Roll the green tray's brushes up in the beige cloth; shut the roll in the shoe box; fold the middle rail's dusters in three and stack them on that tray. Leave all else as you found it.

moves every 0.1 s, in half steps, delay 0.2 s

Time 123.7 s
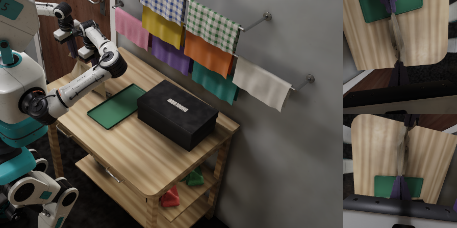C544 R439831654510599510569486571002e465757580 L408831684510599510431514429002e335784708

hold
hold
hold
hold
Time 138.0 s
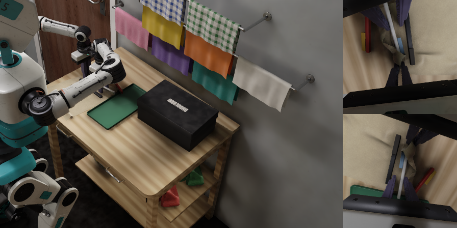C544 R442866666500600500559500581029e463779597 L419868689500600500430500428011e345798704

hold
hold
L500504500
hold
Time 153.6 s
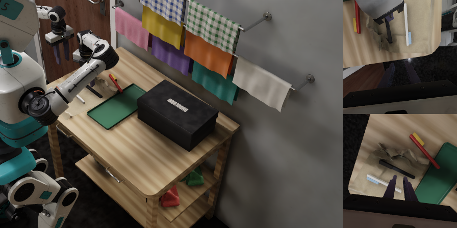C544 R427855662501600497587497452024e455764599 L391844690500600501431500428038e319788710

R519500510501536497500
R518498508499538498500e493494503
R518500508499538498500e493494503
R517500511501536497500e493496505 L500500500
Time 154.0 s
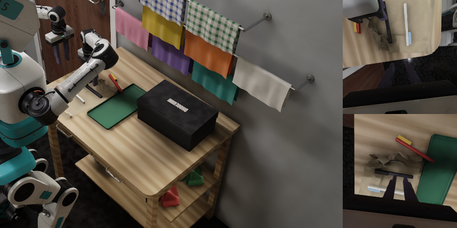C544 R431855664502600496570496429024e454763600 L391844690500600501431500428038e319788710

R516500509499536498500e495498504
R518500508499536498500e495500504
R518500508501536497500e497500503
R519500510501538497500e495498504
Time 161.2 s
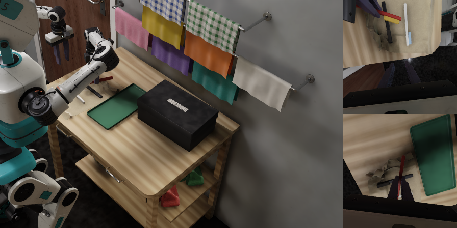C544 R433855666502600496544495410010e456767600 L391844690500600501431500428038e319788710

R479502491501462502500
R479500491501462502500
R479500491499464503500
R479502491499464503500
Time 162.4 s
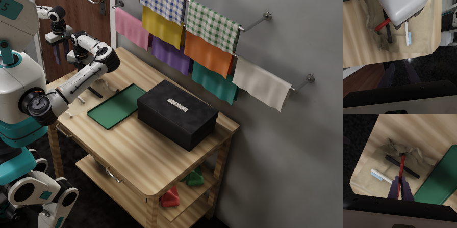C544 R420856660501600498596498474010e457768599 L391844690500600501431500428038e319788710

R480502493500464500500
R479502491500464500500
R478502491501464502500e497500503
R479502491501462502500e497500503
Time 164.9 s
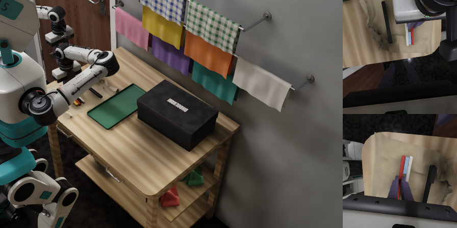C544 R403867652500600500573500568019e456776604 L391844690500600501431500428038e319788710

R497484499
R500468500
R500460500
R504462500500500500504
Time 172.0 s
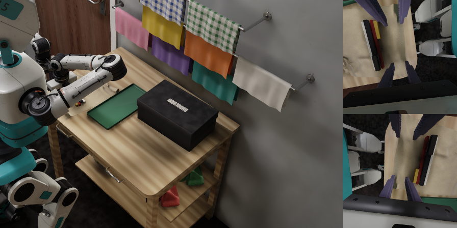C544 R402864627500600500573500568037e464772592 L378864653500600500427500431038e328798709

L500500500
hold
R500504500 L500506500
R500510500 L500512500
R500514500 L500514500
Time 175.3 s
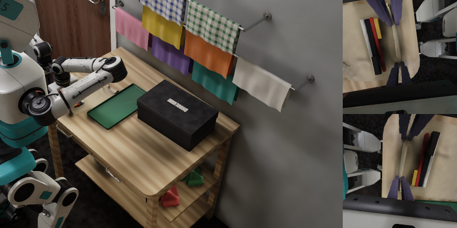C544 R403868628499600500573500569007e465774593 L379868654500600500427500431004e328800709

R505506502 L501504504500500500495
L503504503
hold
R503504501
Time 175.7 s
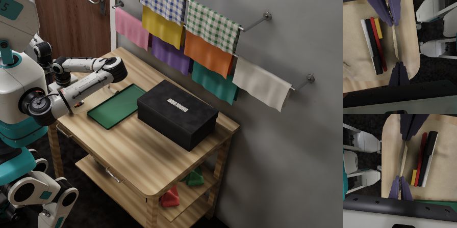C544 R404868629499600500573500568007e465774593 L380868654500600500427500431002e328800709

hold
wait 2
R502502499501498497500 L499502503
R502500499 L499500503500502500500
R502498499 L501498502
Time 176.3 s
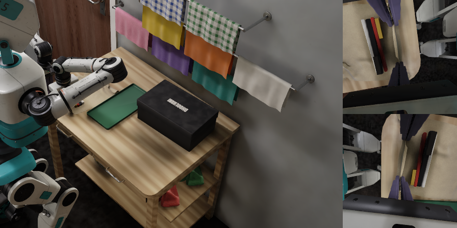C544 R404868629500600500573500568007e465774593 L380868654500600500427500431002e328800709

R502496499 L500496500
R503494501 L501494502
hold
L501498502
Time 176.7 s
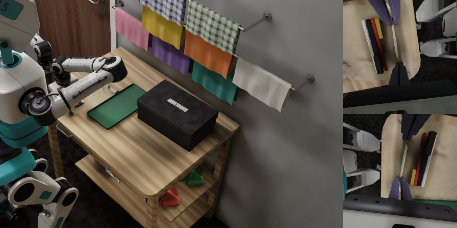C544 R404867629500600501573499569007e465774593 L380867654500600499427500432002e328799709

hold
hold
hold
R500486500493500505500 L501488502496500506500
R503474501487502511500 L503476501492500512500
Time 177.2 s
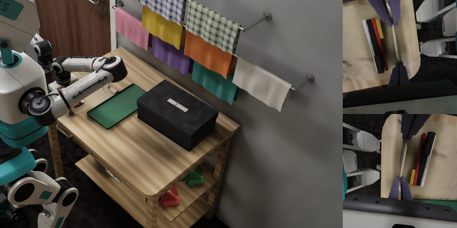C544 R404867629500600501573499569007e465773593 L380867655500600499427500432002e328799709

R508470505485502516500 L507470506489500515500
R512470510485500516500 L511470511487500518500
R516472515485500516500 L516472515486498518500
R520478518483500517500 L520474518485498516500
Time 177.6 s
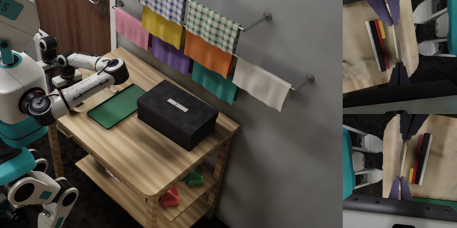C544 R406861630490599491573514567007e467775589 L381861656490599491427486432002e330797709

R522482519483500517500 L522476519483500517500
R524486523485500516500 L524480523485500516500
R526492524485500516500 L526486522485500516500
R526498524485500516500 L526494524485500516500
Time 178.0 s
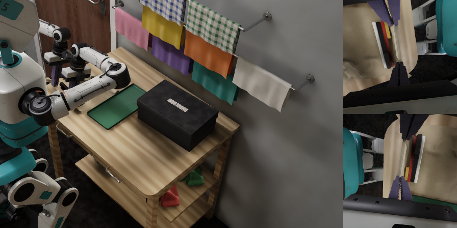C544 R410857635477595478570531565007e469779589 L386856660477595479431469435002e334796708

R526502524485500516500e492522518 L524500525485500516500
R526506522485500516500 L524502523487500516500e536490488
R522510519486500514500 L520504520489500515500e537482486
R519512516489500511500 L520504518490500512500e536482487
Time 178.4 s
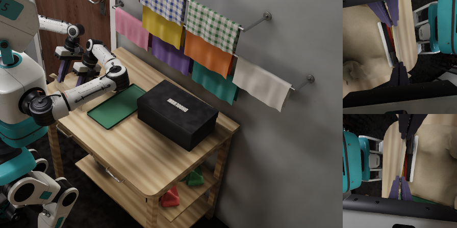C544 R416857640465588467564548560007e467785593 L392855665465588468436453440002e342797706

R512508508494500507500 L511506511494500507500
hold
hold
R500500500
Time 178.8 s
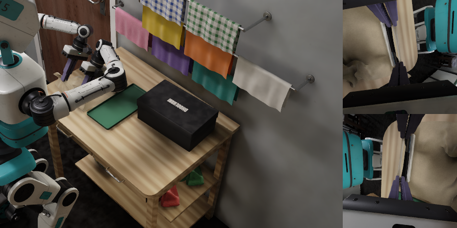C544 R418858642460583462561555557007e465789596 L394856668460584463439446442002e347795704

hold
hold
hold
hold
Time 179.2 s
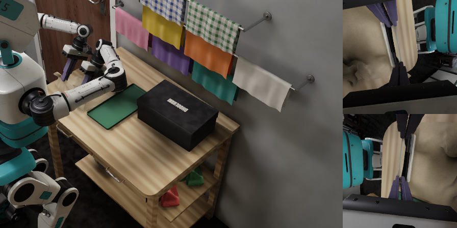C544 R418858642460584463561555557007e465789596 L394856668461584463439446442002e347795704

hold
hold
hold
hold
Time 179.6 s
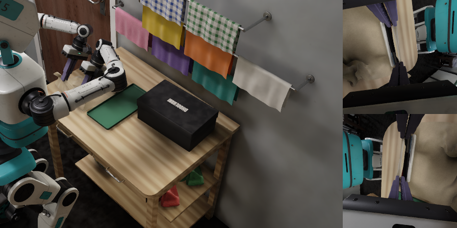C544 R418858642460584463561555557007e465789596 L394856668461584463439446442002e347795704

hold
hold
hold
hold
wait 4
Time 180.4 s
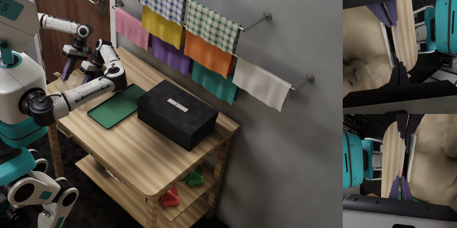C544 R418858642460584463561555557007e465789596 L394856668461584463439446442002e347795704

hold
hold
hold
hold
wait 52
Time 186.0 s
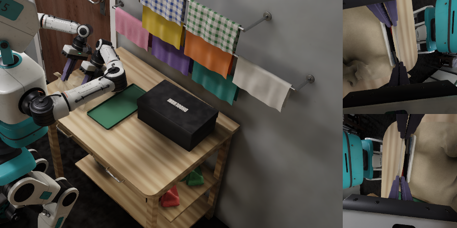C544 R418858642460584463561555557007e465789596 L394856668461584463439446442002e347795704

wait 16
R509500507496500501500 L507500508494502507500
R516500515491500505500 L514498514489502511500e529500485
R520502518491500510500 L517502517489500511500e534494483
R516504515491500510500 L516502515493500509500e532494482
R512504510494500507500 L512502510494500507500e529496485
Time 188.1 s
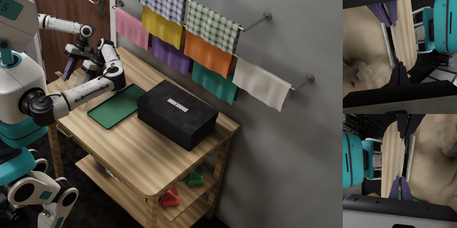C544 R421858644457581459560559555007e462791599 L396855670456580459441440446002e352794701

R509500507497500503500 L510502509497502503500e519496488
R505502502 Le509496495
hold
R500500500
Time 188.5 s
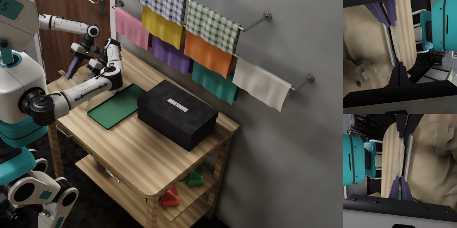C544 R423859647453577456557564552007e460793602 L399856672453577456444436448002e356794699

hold
hold
hold
hold
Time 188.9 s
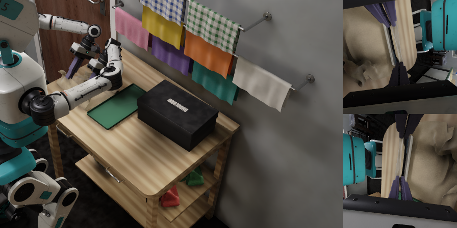C544 R423859647454577456557564552007e460793602 L399856672453577456443436448002e356794699

hold
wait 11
R507502506497500503500 L505502507499498503500
R511502511496500506500 L511502513498498505500e520500486
R513502512 L515504516496500506500e531496480
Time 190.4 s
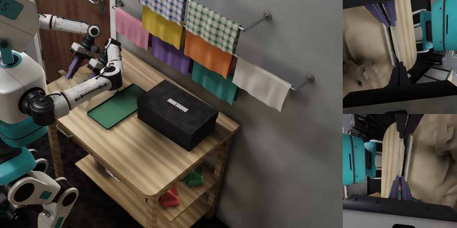C544 R423858647453577456557564552007e459794603 L399856672453577456444436448002e357794698

R513502512497500503500 L514504514
R510502509 L510504509
R507502506500500500511 L505502507500500500516
hold
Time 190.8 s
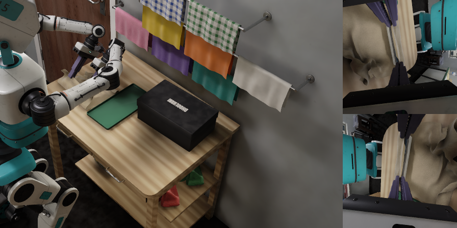C544 R426859650450574454554567550007e456797607 L402857675451574454446433449002e362794695

hold
hold
hold
L502500499
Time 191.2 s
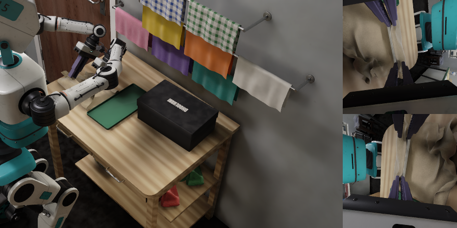C544 R427859650451574455554567551018e456797607 L402857676451574454446433449018e362794695

hold
R503500503 L503502501
R507500506 L506504504
R510502509501498497500 L510506509503500497500
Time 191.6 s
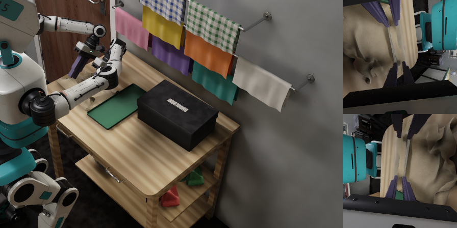C544 R427859650451574455554567551018e455797607 L403857676451574454446433449018e363794694

R511504511504498494500 L513508512507500495500
R511506513507500491500 L513510512508500493500
R515510511509500490500 L513512512509500490500
R515512511509500490500 L513514512508500488500
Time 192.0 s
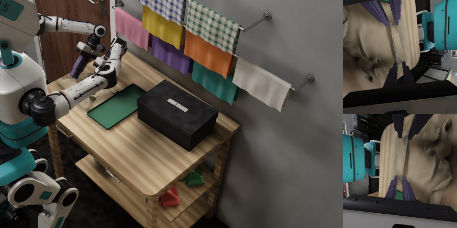C544 R429860652453577456556564552018e454796608 L405859678453577456444436447018e364794694

R513512512511500489500e510484492 L514516514509500490500
R514512514512500487500 L514514514511500489500
R513512512512500487500 L513512512512500487500
R513508512514500486500 L513508512513500484500
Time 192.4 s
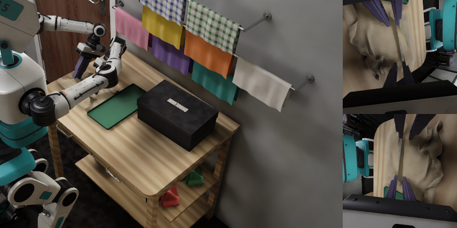C544 R432862655460583462561555557018e456793606 L408862681459583462440444443018e362793695

R513500512513500484500 L513504512513500484500
R509498507509500490500 L508500505509500490500
R501500502 L503500501
hold
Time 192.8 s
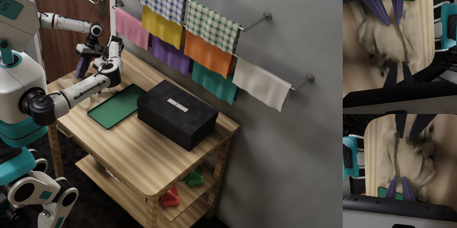C544 R434863657469590470566543562018e459790603 L410863683468590470434456438018e358790698

hold
hold
L500500500
R503498501501500497505 L501498502501500497505
R506490504507502491500 L506492504509500490500e480478510
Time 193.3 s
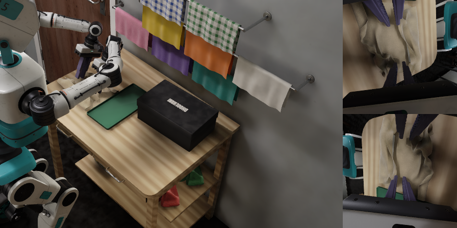C544 R435864657469591471566542562018e459790603 L410863683468590471434457438018e358790698

R509480507515502484513 L509484507516500481513e470466518
R510470509520500480500 L512474508518500478500e464464518
R513466512520500480514 L512468510518500478506
R516466513518500480500 L514466514518500480500
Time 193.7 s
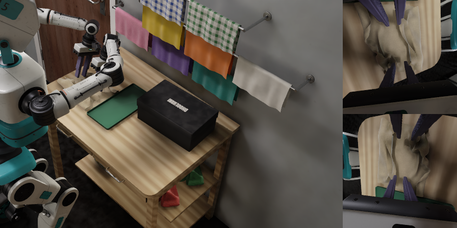C544 R436860659479596480570529565031e462784599 L412860685479596480430471435031e352784701

R517466517518500480503e506460481 L517464517518500480504
R520470518518500480500e503462484 L520470518518500480500
R520476518517500483500e501468487 L520476518516500481500
R513488512511500489500 L513486512510500488500
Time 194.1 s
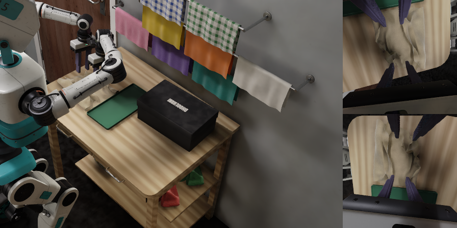C544 R440852662494600494573508568041e464775594 L416853688494600494427492432041e346778703

hold
R500500500
hold
hold
hold
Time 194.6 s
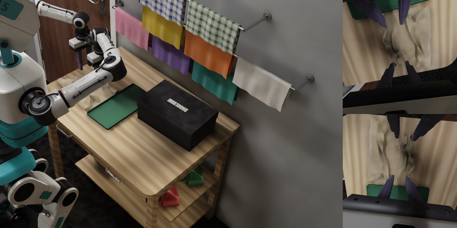C544 R442851664499600499573502568041e464773593 L417851690499600499427499432041e344776703

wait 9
R517512504 L503512507500500500496
R533522509499500498500 L505524513502500499491
R538528509 L504528518
R536528510 L504526516502500499487
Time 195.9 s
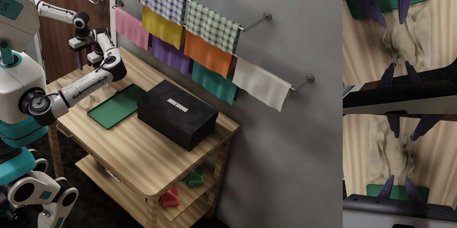C544 R444852664499600499573502568041e464775594 L418853691499600499427499432041e344778703

R538528509502500499500 L504526516
R535526508 L505528513
R524524506501500497500 L504526509
R508524503 L501524504
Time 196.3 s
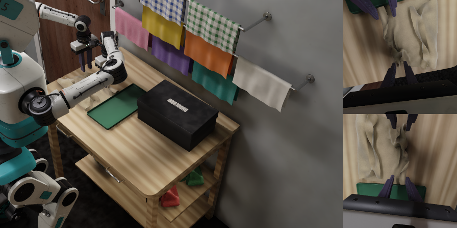C544 R452859667499600499573501568041e465779594 L419858694500600500427500432028e345781703

R501524502 L498522501e500502500
R503524501 L498522501
R502524499 L503522501
R502522499e499504503 L500522500
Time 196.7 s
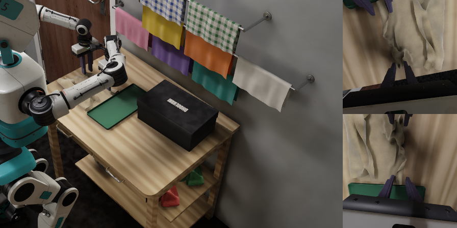C544 R454864667500600499573500568041e465782595 L419864695500600500427500432028e346782704

L500512500
R500502500 L500504500
R500500500
hold
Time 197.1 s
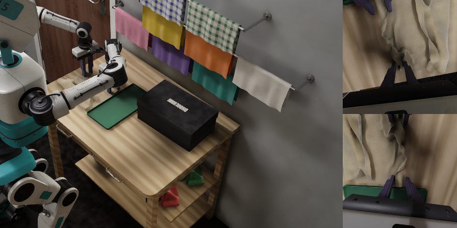C544 R454867667500600499573500568041e465783595 L419867695500600500427500432028e346784704

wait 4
R500500500500500500494 L500500500500500500496
hold
hold
R501500502
hold
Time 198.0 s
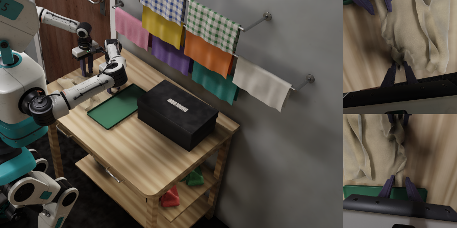C544 R454867667500600499573500568041e465783595 L419867695500600500427500432026e346784704

hold
R500500500500500500494 L500500500500500500496
hold
R500500500500500500494 L500500500500500500496
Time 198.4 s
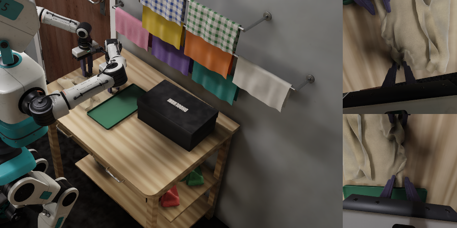C544 R454867668500600499573500568028e465783595 L419867695500600500427500432020e346784704

hold
R500500500500500500495 L500500500500500500496
hold
R503500501
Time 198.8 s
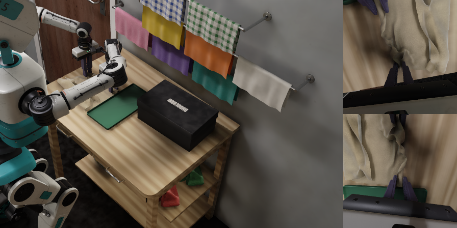C544 R454867667500600499573500568017e465783595 L419867695500600500427500432012e346784704

hold
hold
hold
hold
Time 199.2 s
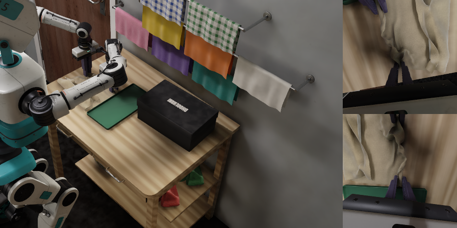C544 R455867668500600499573500568018e465783595 L419867695500600500427500432012e346784704

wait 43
R500500500500500500493 L500500500500500500497
L500500500500500500505
hold
hold
hold
hold
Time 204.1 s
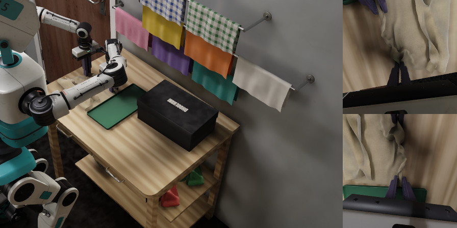C544 R455867668500600499573500568018e465783595 L419867695500600500427500432007e346784704

hold
hold
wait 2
R500500500500500500497 L500500500500500500503
L500500500500500500497
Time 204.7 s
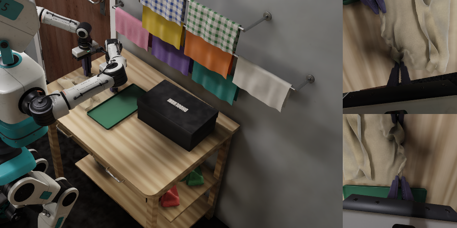C544 R455867668500600499573500568011e465783595 L419867695500600500427500432007e346784704

hold
hold
L500500500500500500496
hold
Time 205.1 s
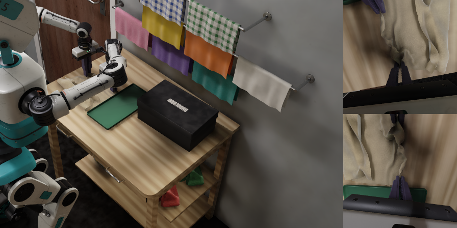C544 R455867668500600499573500568005e465783595 L419867695500600500427500432008e346784704

R501502502500500500495 L500500500500500500495
hold
R500500500
hold
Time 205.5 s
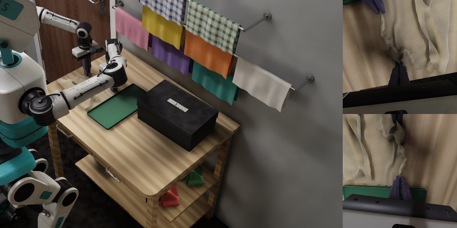C544 R455868668500600499573500568005e465783596 L419867695500600500427500432003e346784704

hold
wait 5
R499490498 L501492502
R499478496502500499500 L502484506
R496464495 L503470507
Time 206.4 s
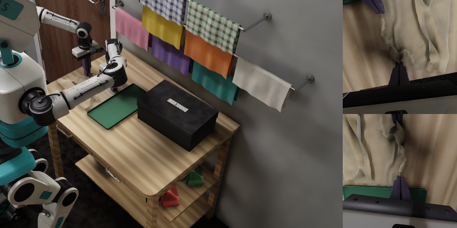C544 R455867668500600499573500568002e465783595 L419867695500600500427500432002e346784704

R493454494 L500460511
R488448492 L495452510
R484446487 L492448507
R480444482e502464482 L485444501
